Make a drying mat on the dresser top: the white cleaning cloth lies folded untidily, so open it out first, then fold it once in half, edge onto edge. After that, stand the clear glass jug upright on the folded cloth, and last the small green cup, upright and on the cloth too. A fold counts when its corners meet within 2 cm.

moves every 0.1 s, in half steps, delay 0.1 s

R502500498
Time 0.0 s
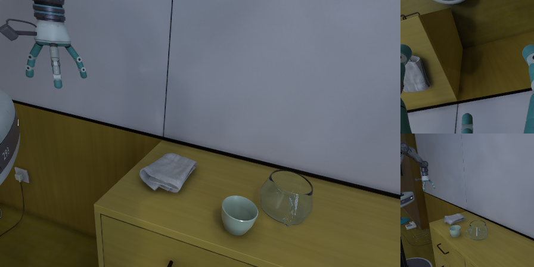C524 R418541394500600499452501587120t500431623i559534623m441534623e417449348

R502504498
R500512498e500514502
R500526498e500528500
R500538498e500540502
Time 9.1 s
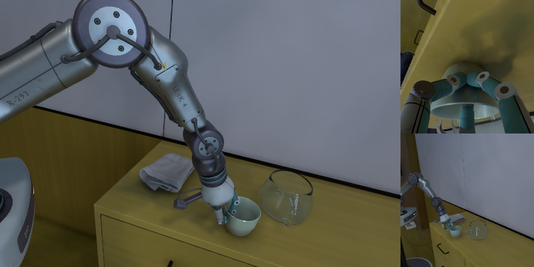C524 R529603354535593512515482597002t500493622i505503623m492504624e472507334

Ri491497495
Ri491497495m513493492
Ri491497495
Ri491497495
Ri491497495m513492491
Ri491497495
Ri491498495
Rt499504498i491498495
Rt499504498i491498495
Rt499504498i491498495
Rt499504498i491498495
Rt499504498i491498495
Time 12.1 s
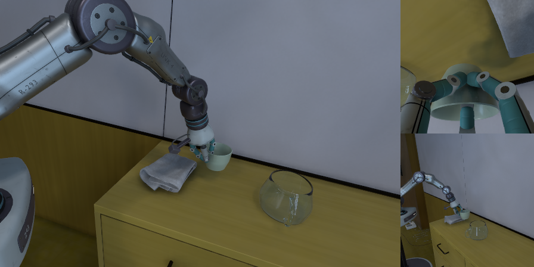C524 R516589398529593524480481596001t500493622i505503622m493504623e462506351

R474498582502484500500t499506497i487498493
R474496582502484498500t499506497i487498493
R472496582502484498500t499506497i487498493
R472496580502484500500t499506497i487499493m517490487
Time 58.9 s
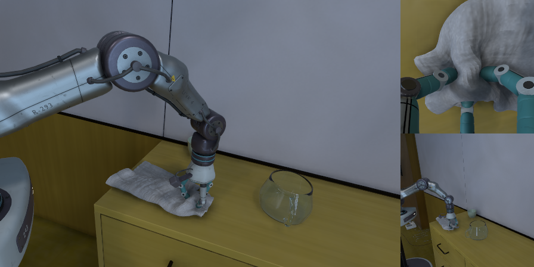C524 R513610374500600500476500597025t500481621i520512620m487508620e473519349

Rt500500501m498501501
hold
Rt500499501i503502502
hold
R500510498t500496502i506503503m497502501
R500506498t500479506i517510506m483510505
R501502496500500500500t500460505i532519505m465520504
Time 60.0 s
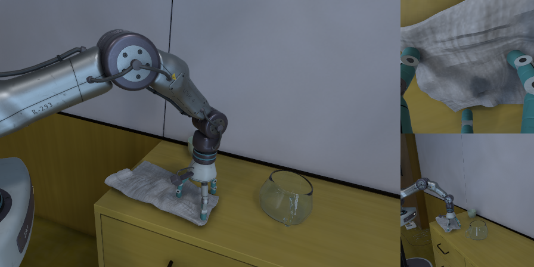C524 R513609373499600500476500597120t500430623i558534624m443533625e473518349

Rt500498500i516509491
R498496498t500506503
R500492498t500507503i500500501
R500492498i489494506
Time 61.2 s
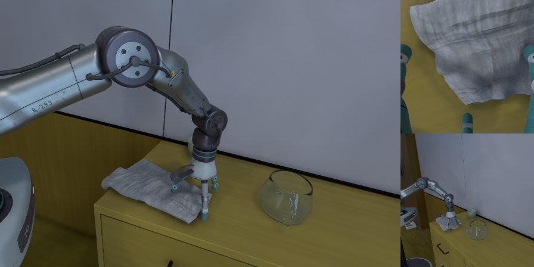C524 R513606374500600500476500597120t500431624i560535623m441534624e472517349

R484444507500516500500
R477456513500526500500
R474478517500530500500
R474492517500532500500
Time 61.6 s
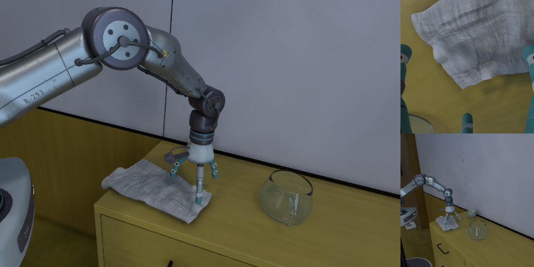C524 R509596376500600500490500599120t500431624i559534623m441534624e468510348

R474498517500534500500
R474500517500534500500
R471500518500532500500
R471498518500532500500
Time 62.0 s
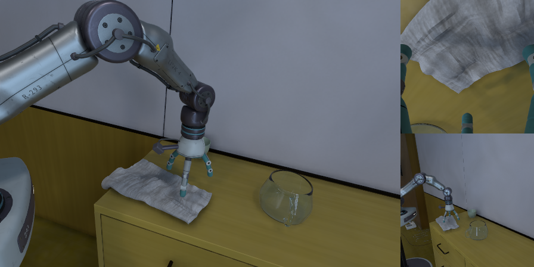C524 R503596381500600500518500598120t500431624i559534623m441534624e464508351

R473498519500532500500
R474498517500532500500
R476498517500530500500
R481498512500524500500
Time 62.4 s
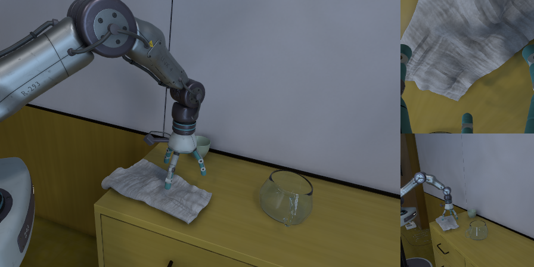C524 R497596385500600500541500591120t500431624i559534623m441534624e461507353

R484500509500518500500
hold
hold
hold
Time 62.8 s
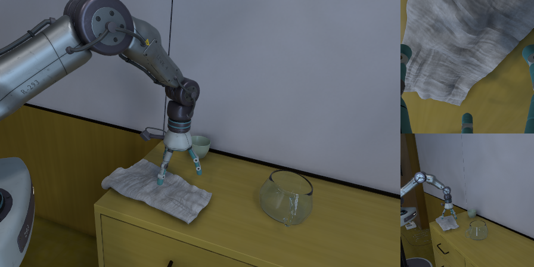C524 R495596387500600500548500588120t500431624i559534623m441534624e460507354

R487508503500504500500
R474518508502510500500
R464530513502512498500
R464538513502510500500
R475538509500506500500
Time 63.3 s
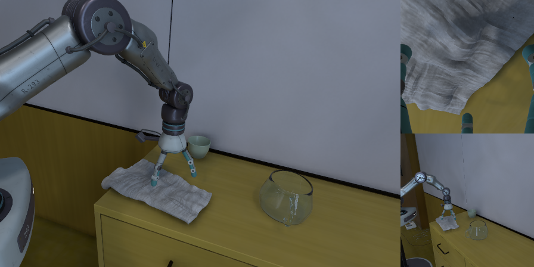C524 R491600388501600500553499585120t500431624i559534623m441534624e458507356

R487532503500504500500
R496526501
R498522500
hold
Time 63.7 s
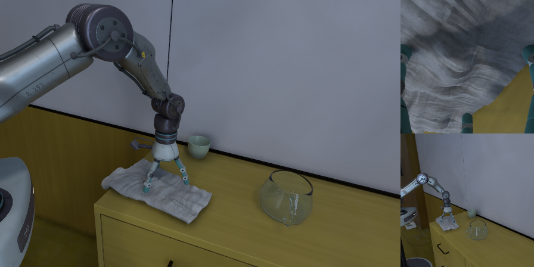C524 R487607390500600500556500583120t500431624i559534623m441534624e459510359

R498504498
hold
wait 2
R500504498t500500499
R500506498
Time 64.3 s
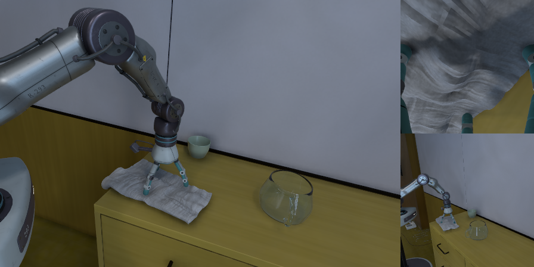C524 R487609390500600500556500583120t500431623i559534623m441534624e459511360

R500508498
R500510498
R500512498t500501501
R500500498500500500500m500500499
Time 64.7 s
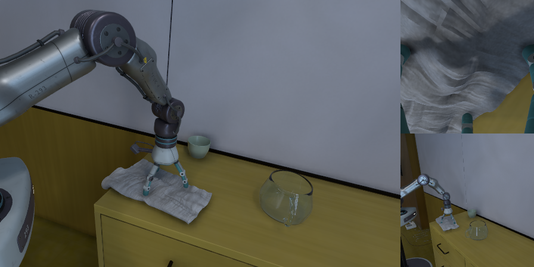C524 R487610390500600500556501583120t500430622i559534623m441534624e460512360

hold
Rt500502501
hold
Rt500502501
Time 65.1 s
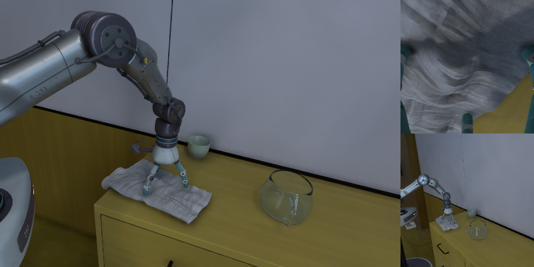C524 R487610390499600499556501583120t500431623i559534623m441534623e459512360

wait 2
R500504498t500502501
R500508498
R500510498500498500500
R500512498
R500512498
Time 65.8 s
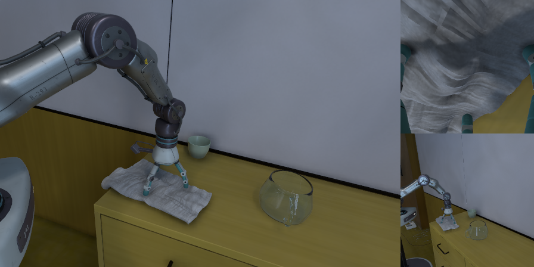C524 R487610390498600498556503583120t500431623i559534623m440534623e460513361

Rm500500501
Rt500503501
hold
Rt500503502m501499501
R505514495502496498500i500500501
R511518488502490498500m502499501
R517520479502482498500
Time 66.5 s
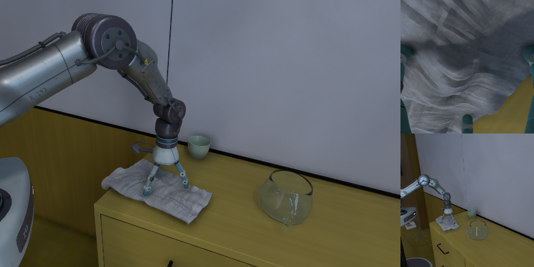C524 R487610390498600498554503584120t500430623i561535623m439535623e460514361

R523520470502474498500
R525520460502470498500t500506502
R521520453502472498500t500507502i496498501m503498501
R514520448502478498500t500508503
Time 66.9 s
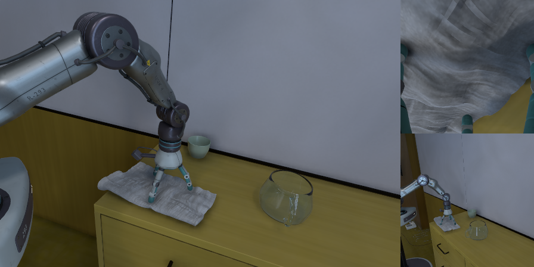C524 R491610384499600498538502592120t500428622i562536622m439535623e463512357

R505520442503484497500t500508503i496497502
R499520440505490497500t500507503i496498502m505497502
R495522439503494497500
R494524445505496495500i497498501
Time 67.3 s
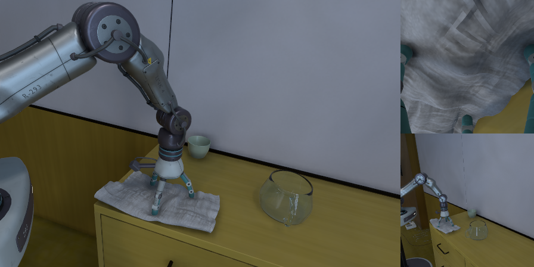C524 R491610374499600499529502596120t500433623i560535623m440535622e464509352

R492524451m504498502
R495522468t500502501
Rt500502501
Ri491495504m508495504
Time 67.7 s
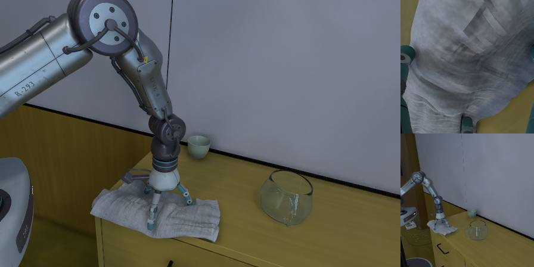C524 R490611365502600501528499596120t500435625i565538620m437537621e464505347

R499514496t500499499i489494505m509495504
Rt500498499i488493505m510494504
Ri487493506m511494505
Rt500498499i486492506
Rt500498499i485491507m512493505
R497514487497498503500i484491507m512493505
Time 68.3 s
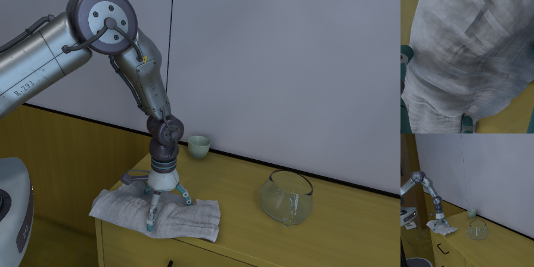C524 R490611365502600501528498596120t500433624i565537620m437536622e464505347

R493514474497498505500i483490508m513493506
R490512461496498507500i482490508m513493505
R490514455i481489508m513492505
R488516452497498505500i481489507m514492505
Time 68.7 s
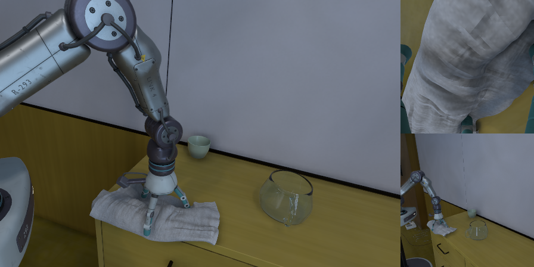C524 R489611360501600500527499596120t500432623i563537622m438536622e464504345

R486516452i481489507
R487516456i480489507
R488516461
R490516471i480488506m513492504
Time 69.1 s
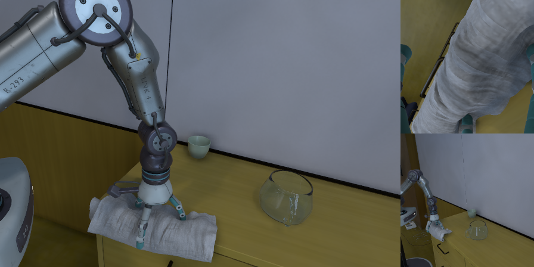C524 R487611352501600500526499596120t500431623i562536622m440535623e465502340

Ri480488506
R497518493i480488506m513493504
hold
hold
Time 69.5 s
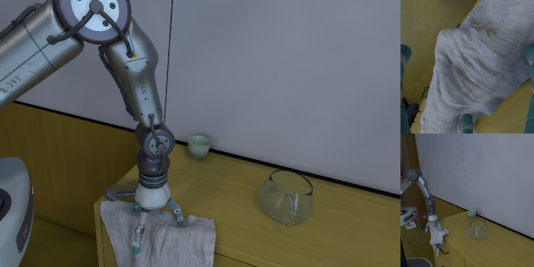C524 R486611349501600500526500596120t500431623i561535623m441534623e465501339

Ri480488505
Ri479488506m512493505
hold
Rm512493505
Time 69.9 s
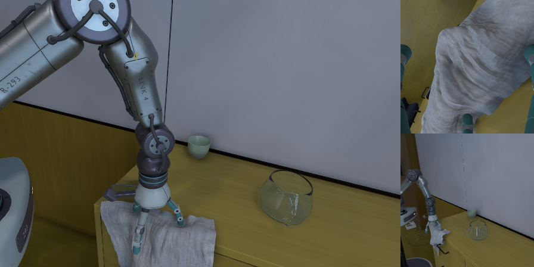C524 R486611349501600500526500596120t500431623i560535623m441534623e465501339

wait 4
Rm511493504
hold
hold
hold
R497514497497508505500
R496510501497518505500
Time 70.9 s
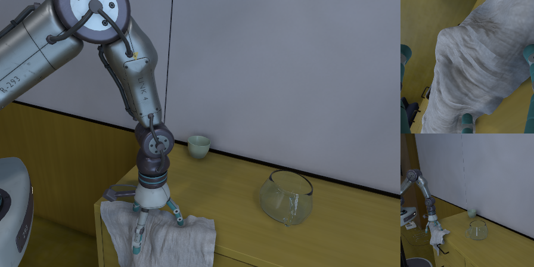C524 R486610349500600500528500596120t500431623i559534623m441534624e465501339

R495510505497526505500
R494512509499530504500m510494503
R496512509500526502500i486492503
R498514508500520502500i490494502m508495502
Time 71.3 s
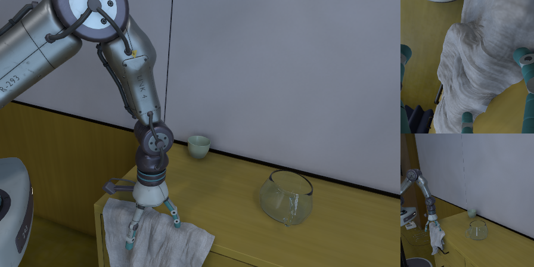C524 R484610350499600500543501590115t500431623i551530626m444532625e464501339

R501514506500512502500i493496502m505497501
Ri496498502m504498501
R503514503500504502500i499499501m502499501
Ri501500501
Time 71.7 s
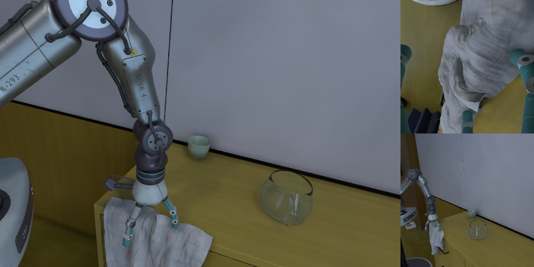C524 R484610351499600499549501587112t500431623i550529627m446531625e464501340

R502516502i502501500m500500501
Ri504502499m499501500
Ri506503498m498501499
Ri507504498m497502499
